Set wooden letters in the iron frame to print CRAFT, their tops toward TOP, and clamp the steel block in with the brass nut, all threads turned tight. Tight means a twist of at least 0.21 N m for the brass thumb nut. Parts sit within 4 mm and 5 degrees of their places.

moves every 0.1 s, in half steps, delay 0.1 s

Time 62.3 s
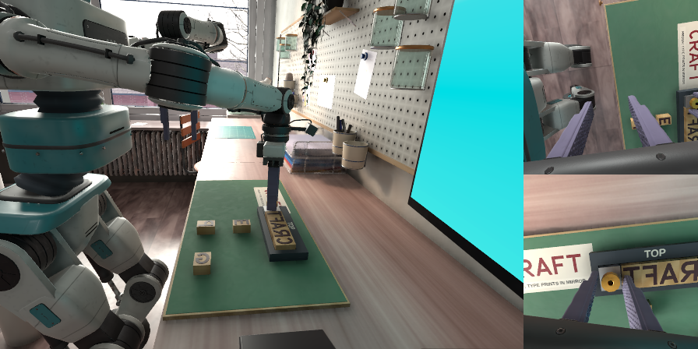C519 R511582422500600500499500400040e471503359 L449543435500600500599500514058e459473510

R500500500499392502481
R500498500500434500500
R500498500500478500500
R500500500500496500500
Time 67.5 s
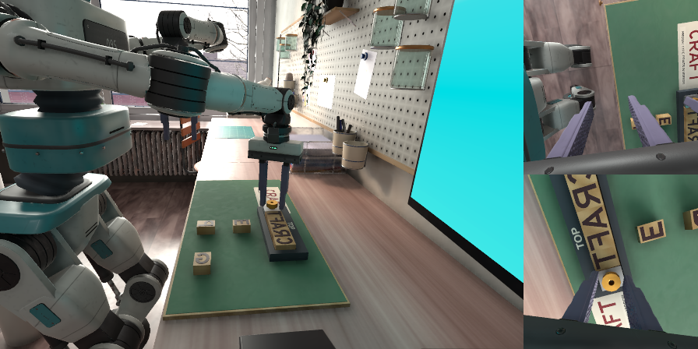C519 R511582422500600500402500518040e471506359 L449543435500600500599500514058e459473510

R500500500502386501500
R500500500502386501500
R501500498500386500500
R500500500500384500500
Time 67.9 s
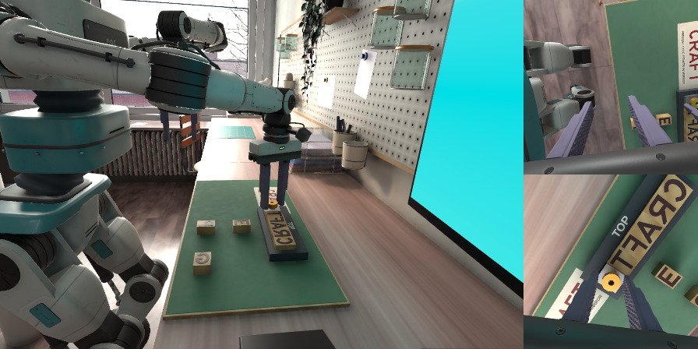C519 R511582422500600500423500436040e471504359 L449543435500600500599500514058e459473510

R499500502500384500500
R500500500500384500500
R500500500500384500500
R500500500500386500500
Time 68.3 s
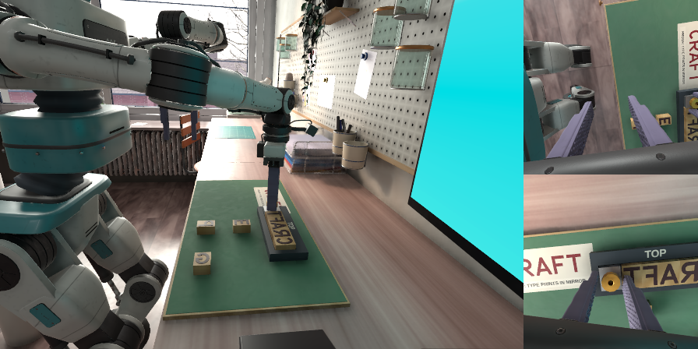C519 R511582422500600500500500400040e471504359 L449543435500600500599500514058e459473510

R500500500500394500481
R500500500500434500500
R500500500500476500500
hold
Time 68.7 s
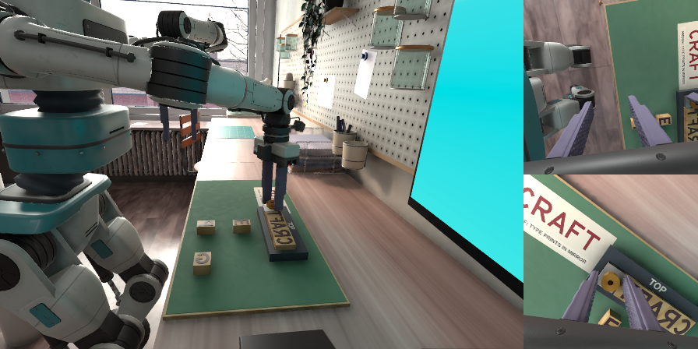C519 R511582422500600500558500418034e471503359 L449543435500600500599500514058e459473510

hold
hold
hold
R500500500500500500504
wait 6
R500500500500548500500
R500500500500598500500
R500500500500614500500
